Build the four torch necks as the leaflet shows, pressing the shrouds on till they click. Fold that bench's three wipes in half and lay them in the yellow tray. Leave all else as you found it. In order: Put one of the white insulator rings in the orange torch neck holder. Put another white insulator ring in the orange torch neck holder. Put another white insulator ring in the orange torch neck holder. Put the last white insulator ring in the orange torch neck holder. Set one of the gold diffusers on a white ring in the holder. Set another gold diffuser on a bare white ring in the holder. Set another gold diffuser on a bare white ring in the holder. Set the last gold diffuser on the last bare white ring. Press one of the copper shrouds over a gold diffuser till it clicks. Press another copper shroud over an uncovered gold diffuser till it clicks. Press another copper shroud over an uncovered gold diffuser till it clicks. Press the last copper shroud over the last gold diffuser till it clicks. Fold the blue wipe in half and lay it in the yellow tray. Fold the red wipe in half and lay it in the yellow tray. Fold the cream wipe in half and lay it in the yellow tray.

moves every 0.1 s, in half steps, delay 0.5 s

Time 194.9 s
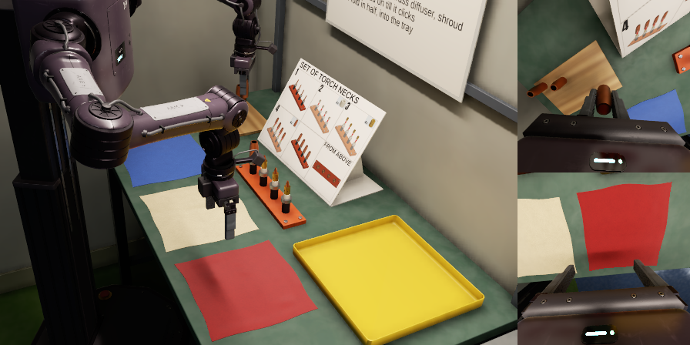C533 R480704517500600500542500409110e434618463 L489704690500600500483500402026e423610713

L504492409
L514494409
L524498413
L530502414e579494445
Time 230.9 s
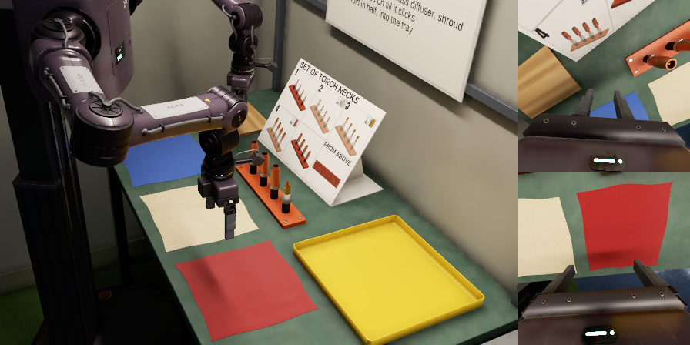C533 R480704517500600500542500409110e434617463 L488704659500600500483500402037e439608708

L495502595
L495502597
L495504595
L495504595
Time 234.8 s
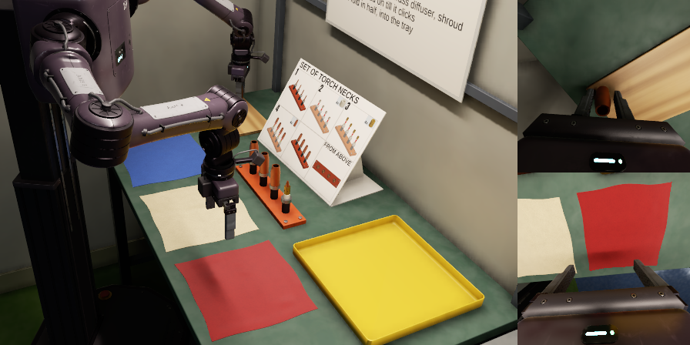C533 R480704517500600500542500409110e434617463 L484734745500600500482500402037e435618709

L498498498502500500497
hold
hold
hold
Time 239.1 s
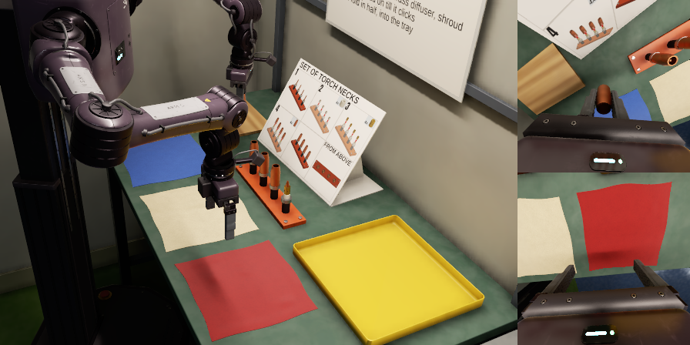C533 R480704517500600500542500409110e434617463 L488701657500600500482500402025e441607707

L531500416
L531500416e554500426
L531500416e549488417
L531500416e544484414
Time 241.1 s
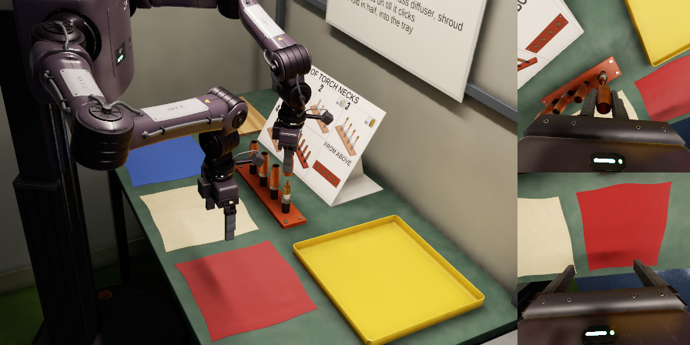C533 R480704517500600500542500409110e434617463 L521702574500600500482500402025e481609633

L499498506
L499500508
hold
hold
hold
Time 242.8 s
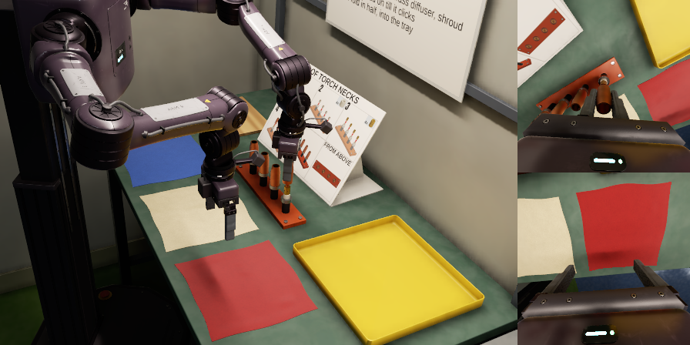C533 R480704517500600500542500409110e434617463 L521709575500600500482500402025e481613632

L498508502
L497508504
L497510504
L498510502
L498508502
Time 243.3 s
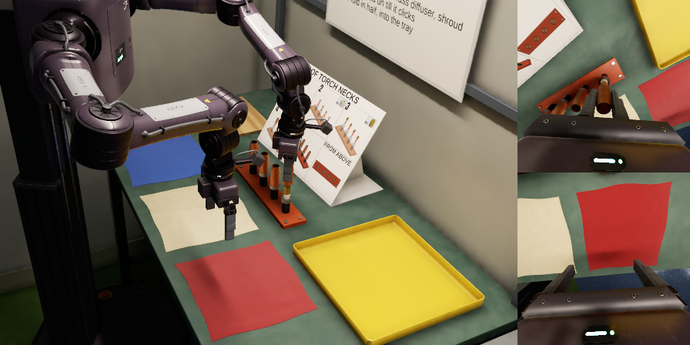C533 R480704517500600500542500409110e434617463 L521710576500600500482500402025e481613632

L497508504
L497508504
L497508504
L495508503
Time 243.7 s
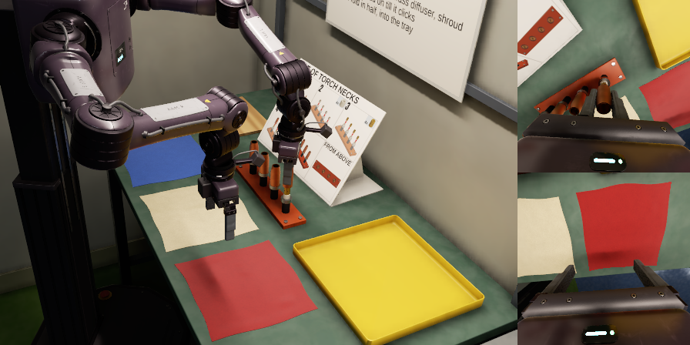C533 R480704517500600500542500409110e434617463 L521713575500600500482500402025e481615631

L496510501
L498510502
L498508502
L498508502
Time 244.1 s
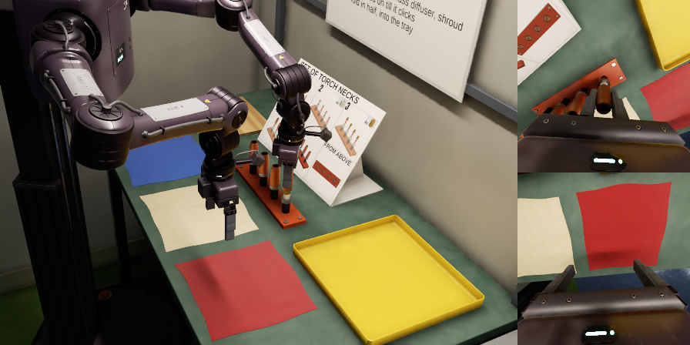C533 R480704517500600500542500409110e434617463 L521715575500600500482500402025e481616631

L497508504
L497508504
L497508504
L496508501
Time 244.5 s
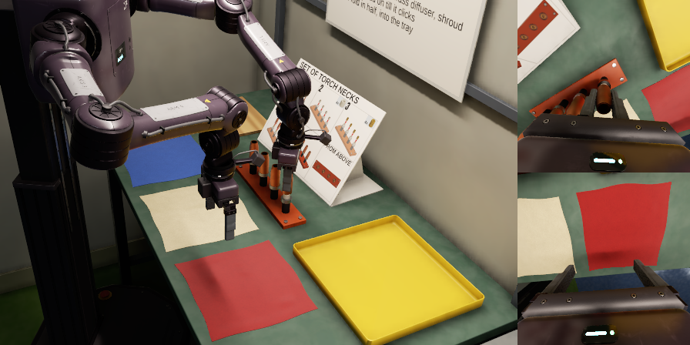C533 R480704517500600500542500409110e434617463 L521718575500600500482500402025e480618630

L495506503
hold
L497498504
Le500496490
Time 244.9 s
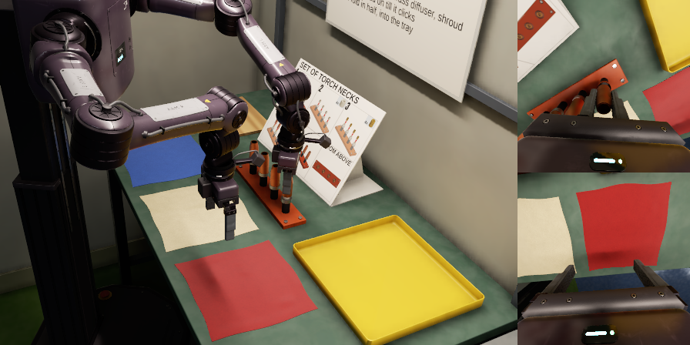C533 R480704517500600500542500409110e434617463 L521720575500600500482500402025e480619629

hold
hold
hold
L497498504500500500490
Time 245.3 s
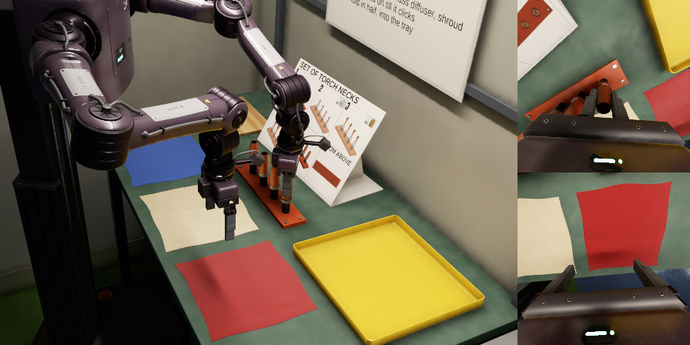C533 R480704517500600500542500409110e434617463 L521721575500600500482500402025e480620629

L497498504500500500490
L497498504500500500490
hold
hold
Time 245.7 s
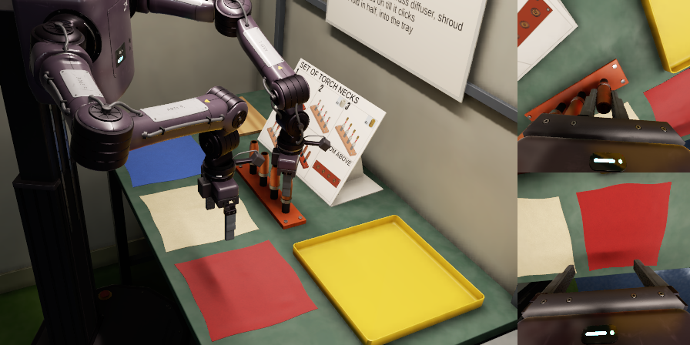C533 R480704517500600500542500409110e434618463 L521721575500600500482500402025e480619629

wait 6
L497500504
L497502504
L497504504
L497506504
L497508504
L497510504
L497512504
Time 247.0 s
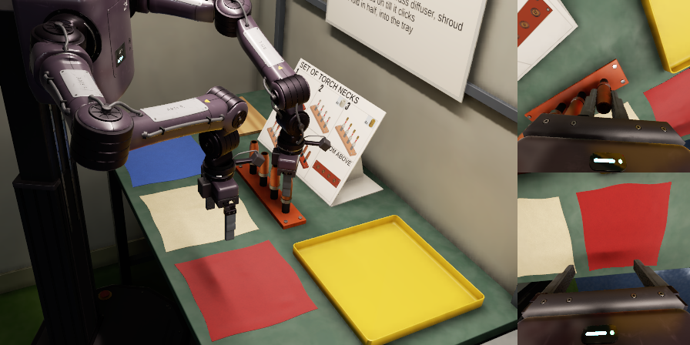C533 R480704517500600500542500409110e434618463 L521721575500600500482500402024e480619629

L497514504
L497516504
hold
L497516504
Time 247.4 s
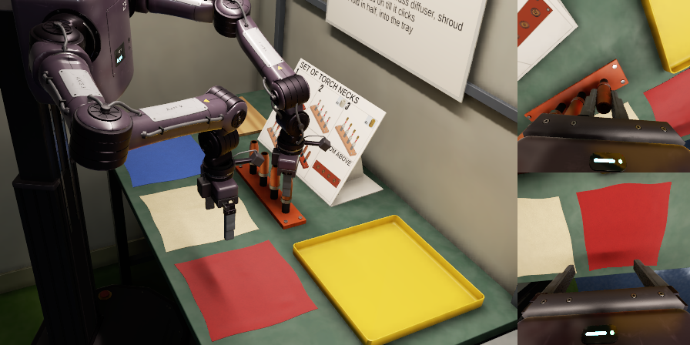C533 R480704517500600500542500409110e434618463 L521722575500600500482500402024e480620628

hold
hold
hold
hold
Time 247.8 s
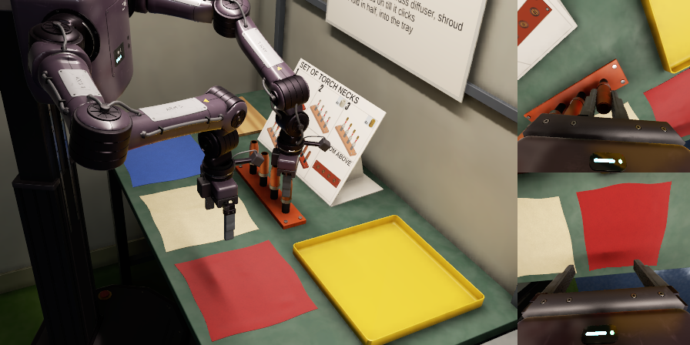C533 R479704517500600500542500409110e434618463 L521722575500600500482500402024e480620628

L497514504
L497510504
L497506504
L497502504
L497498504
L497494504
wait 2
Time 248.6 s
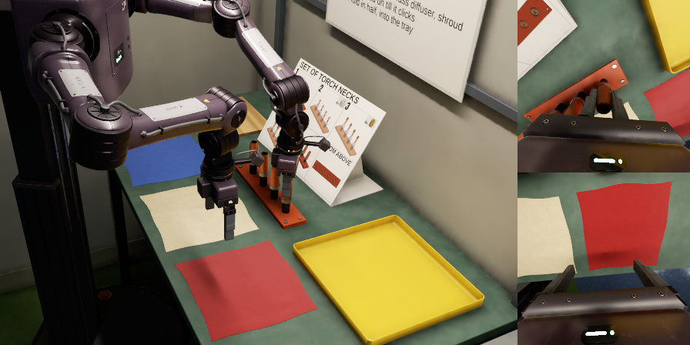C533 R480704517500600500542500409110e434618463 L521722575500600500482500402024e480620628

hold
L495496503500500500500
hold
hold
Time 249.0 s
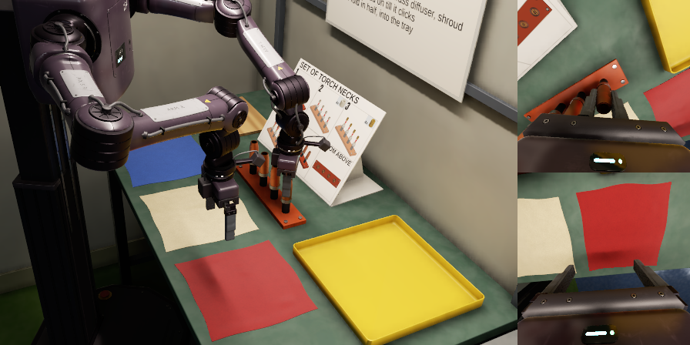C533 R480704517500600500542500409110e434618463 L521722575500600500482500402024e480620629

hold
L495498503500500500513
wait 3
L498498502
hold
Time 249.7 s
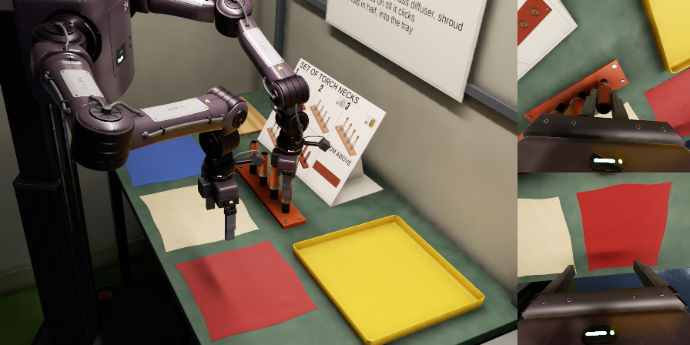C533 R480704517500600500542500409110e434618463 L521722575500600500482500402024e480620629

L498494502
L499484504
R497498506 L499468504
R496498511500496500500 L497450504
R493498519500492500495e517492509 L495438505500502500500
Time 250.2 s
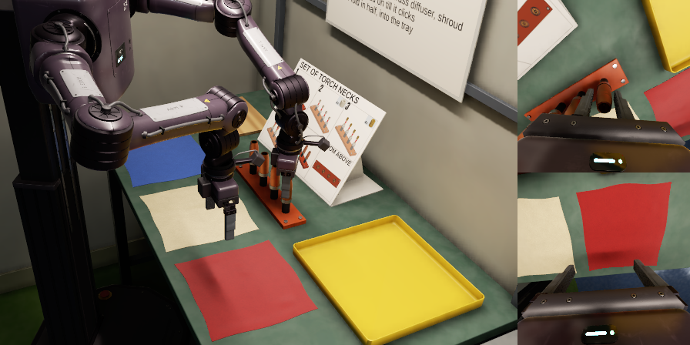C533 R480704517500600500542500409110e434618463 L521722575500600500482500402037e480620629

R490498533500488500500e528484515 L492432511500504500500
R488498543500484500490e535482521 L482444521500510500500
R486498552500480500500e538480523 L469468537500522500500
R486498556500478500492e545472531 L458490551500530502503
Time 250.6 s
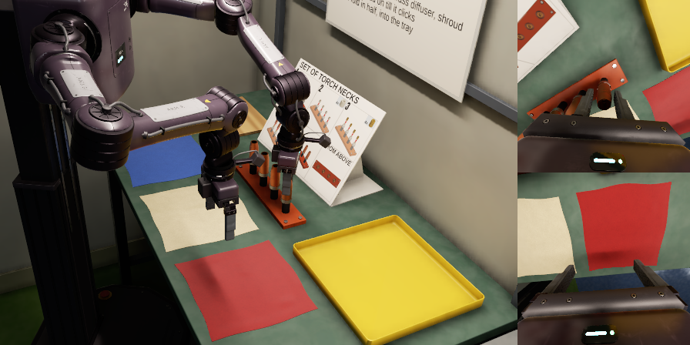C533 R480704517500600500542500409110e434618463 L521718575500600500482500402037e481618630

R485498558500478500500e549468535 L454498555500534502500
R483498558498478500495 L454500555500534500500
R484498556500478500500e544486538 L454498555500534500500e491482551
R484498556500478500495 L452500554500534500505
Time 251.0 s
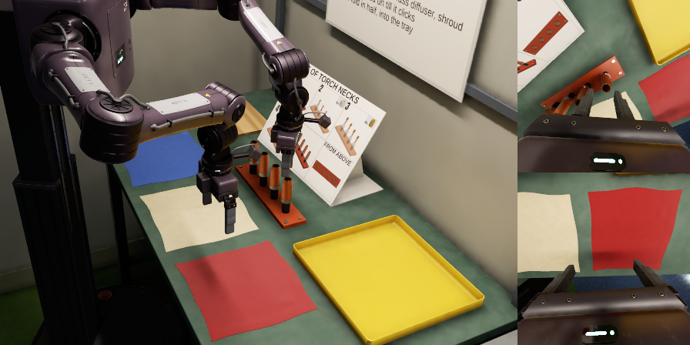C533 R478704523500600500550500413103e439615465 L520705577501600500478500402037e482610637

R484498556500478498500 L454498553500532500500
R483500558500476500495e537494543 L454498555502534502500
R483498558500476500500e538492550 L456500555502534500500
R486498556500478500495e534498549 L456500555500532500500
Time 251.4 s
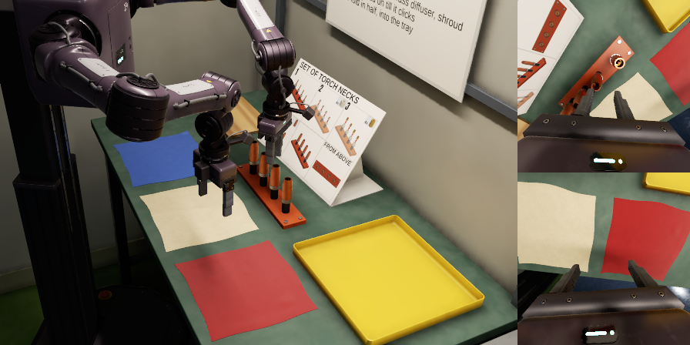C533 R475704536500600500564500423090e449610473 L510703589501600500455500411037e481606651

R484498556500478500500e532504550 L454498555500534502500
R484498556500478500495e531494554 L454498553500534500503
R484498556500478500500e530480560 L452500552500532500500
R486500556500478500495e526484558 L454500553500534500504
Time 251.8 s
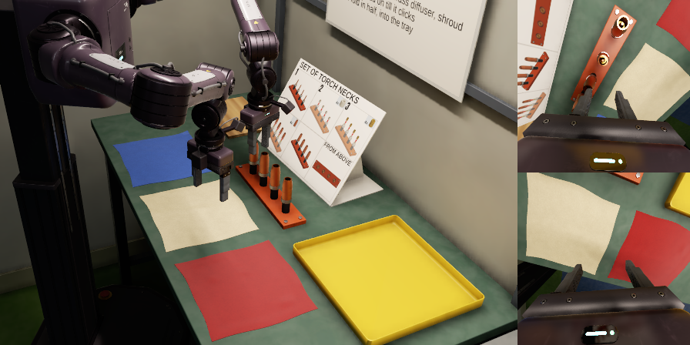C533 R472704548500600500577500436080e457608482 L500703601500600500433500426042e478603664

R486498554500478500500e522494559 L454498553500534500500
R484498554502476500495e517498552 L454498553502532500505
R484500554502478500500 L454500551502534500500
R484498554500478500495 L454500551500534500500
